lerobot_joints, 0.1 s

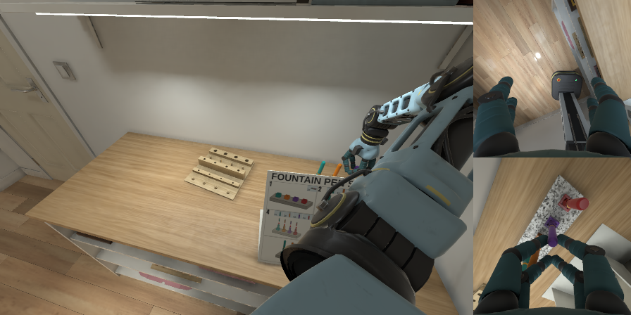R joints 17 122 -81 76 -32 52 -41, 135 -720 143, -1 0 -100, -92 40 1, 9, tips 18 -12 131, 19 14 131, -19 5 131, -19 -6 131. L joints 116 42 -101 86 -71 98 -47, 509 213 340, 0 0 -100, 0 -100 0, 112, tips 19 66 131, 19 -66 131, -19 -66 131, -19 66 131. Torso joints 726. Base. Head -46 41. Camera 111 -62 634, 52 -54 -66, -72 -70 0
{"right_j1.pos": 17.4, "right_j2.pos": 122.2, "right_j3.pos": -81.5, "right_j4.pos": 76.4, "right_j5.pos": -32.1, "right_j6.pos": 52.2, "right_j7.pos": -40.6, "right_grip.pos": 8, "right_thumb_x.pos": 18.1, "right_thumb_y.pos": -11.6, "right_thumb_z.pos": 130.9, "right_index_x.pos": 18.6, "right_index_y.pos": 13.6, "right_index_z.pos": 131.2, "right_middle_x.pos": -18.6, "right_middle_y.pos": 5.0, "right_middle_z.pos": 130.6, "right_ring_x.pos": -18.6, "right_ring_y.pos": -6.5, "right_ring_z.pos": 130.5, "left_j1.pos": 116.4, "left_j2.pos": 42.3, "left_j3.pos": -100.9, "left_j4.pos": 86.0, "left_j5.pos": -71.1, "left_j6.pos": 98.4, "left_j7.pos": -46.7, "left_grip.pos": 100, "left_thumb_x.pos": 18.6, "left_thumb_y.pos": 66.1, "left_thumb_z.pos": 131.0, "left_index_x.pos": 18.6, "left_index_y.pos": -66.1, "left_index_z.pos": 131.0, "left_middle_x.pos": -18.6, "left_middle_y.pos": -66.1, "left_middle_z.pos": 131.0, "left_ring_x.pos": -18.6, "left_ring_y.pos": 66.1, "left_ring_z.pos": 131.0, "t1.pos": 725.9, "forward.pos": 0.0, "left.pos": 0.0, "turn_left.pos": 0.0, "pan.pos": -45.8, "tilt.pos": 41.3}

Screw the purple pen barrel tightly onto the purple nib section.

{"right_j1.pos": 8.5, "right_j2.pos": 120.8, "right_j3.pos": -77.8, "right_j4.pos": 72.7, "right_j5.pos": -24.4, "right_j6.pos": 52.6, "right_j7.pos": -8.5, "right_grip.pos": 0, "right_thumb_x.pos": 18.2, "right_thumb_y.pos": -4.0, "right_thumb_z.pos": 128.2, "right_index_x.pos": 18.6, "right_index_y.pos": 1.1, "right_index_z.pos": 126.4, "right_middle_x.pos": -18.6, "right_middle_y.pos": -4.9, "right_middle_z.pos": 125.5, "right_ring_x.pos": -18.6, "right_ring_y.pos": 3.2, "right_ring_z.pos": 125.9, "left_j1.pos": 116.4, "left_j2.pos": 42.3, "left_j3.pos": -100.9, "left_j4.pos": 86.0, "left_j5.pos": -71.1, "left_j6.pos": 98.5, "left_j7.pos": -46.7, "left_grip.pos": 100, "left_thumb_x.pos": 18.6, "left_thumb_y.pos": 66.1, "left_thumb_z.pos": 131.0, "left_index_x.pos": 18.6, "left_index_y.pos": -66.1, "left_index_z.pos": 131.0, "left_middle_x.pos": -18.6, "left_middle_y.pos": -66.1, "left_middle_z.pos": 131.0, "left_ring_x.pos": -18.6, "left_ring_y.pos": 66.1, "left_ring_z.pos": 131.0, "t1.pos": 725.8, "forward.pos": 0.1, "left.pos": 0.0, "turn_left.pos": 0.0, "pan.pos": -45.7, "tilt.pos": 41.3}
